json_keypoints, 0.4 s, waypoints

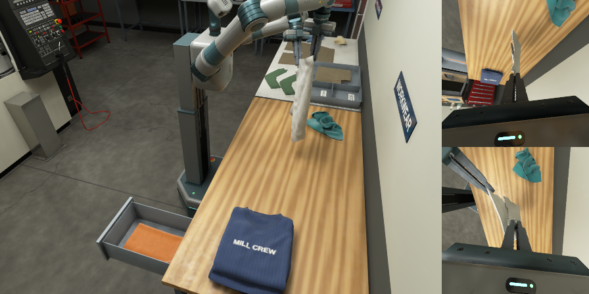R 600 -131 1383, 0 0 -100, 96 -28 0, 7. L 526 -24 1303, 27 -55 -79, 85 53 -8, 4. Base. Camera 640 -1539 1941, -27 73 -63, 94 33 -2
{"right": {"points": [599.9, -131.1, 1502.5, 587.2, -127.1, 1382.5, 612.8, -134.4, 1382.5]}, "left": {"points": [494.4, 41.8, 1398.2, 536.3, -18.1, 1302.3, 516.2, -30.5, 1304.3]}, "base": [0.0, 0.0, 0.000]}

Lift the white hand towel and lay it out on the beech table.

{"right": {"points": [601.0, -139.3, 1498.5, 589.4, -134.1, 1378.6, 612.1, -143.8, 1378.5]}, "left": {"points": [502.9, 42.1, 1429.7, 536.8, -2.3, 1322.7, 515.2, -14.7, 1323.9]}, "base": [-0.1, 0.1, 0.000]}
